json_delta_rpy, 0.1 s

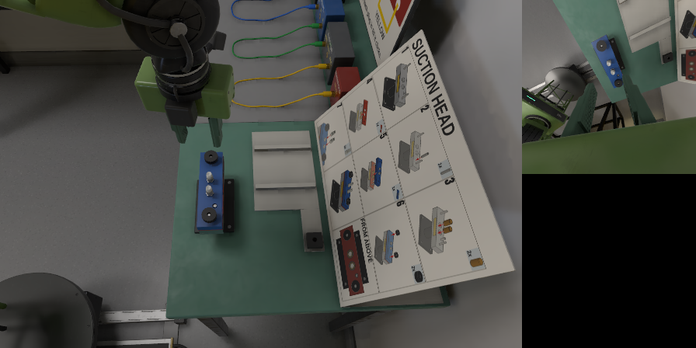R 736 45 227, 1 0 -100, 91 -42 1, 44. Base. Camera 726 -272 674, 16 45 -88, 95 -30 2

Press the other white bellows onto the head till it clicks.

{"done": true}
